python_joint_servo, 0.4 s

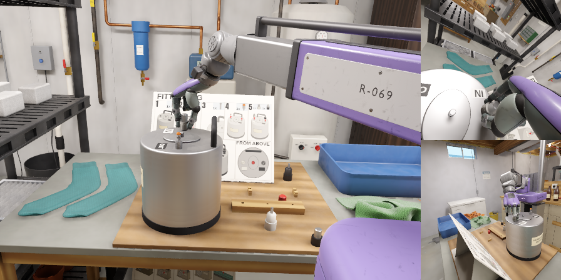R joints -34 93 155 17 -61 -28, 620 456 248, -2 0 -100, 53 85 -1, 17, tips 15 31 122, 24 62 123, 6 63 123, -8 29 71, -16 30 62. Torso joints 712. Base. Camera -218 324 490, 94 7 -32, 8 -100 3
arm.servo_j([-0.589, 1.631, 0.155, 0.298, -1.063, -0.489])
arm.gripper.move(0.017)
arm.move_thumb(0.015, 0.031, 0.122)
arm.move_index(0.024, 0.062, 0.123)
arm.move_middle(0.006, 0.063, 0.123)
arm.move_ring(-0.008, 0.029, 0.071)
arm.move_little(-0.016, 0.030, 0.062)
torso.move(0.712)
base.move(0.000, 0.000, 0.000)

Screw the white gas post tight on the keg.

arm.servo_j([-0.747, 1.632, 0.149, -0.406, -1.122, 0.730])
arm.gripper.move(0.002)
arm.move_thumb(0.018, 0.048, 0.116)
arm.move_index(0.022, 0.052, 0.120)
arm.move_middle(0.006, 0.053, 0.119)
arm.move_ring(-0.008, 0.028, 0.065)
arm.move_little(-0.016, 0.031, 0.058)
